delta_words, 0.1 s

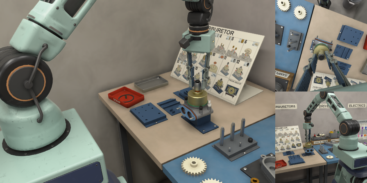R 175 434 880, -1 100 -1, -87 0 49, 33. Base. Camera 610, -4 46 89, 100 9 0

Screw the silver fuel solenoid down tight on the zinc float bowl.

R left 1 away 1 ccw 26 B500500500
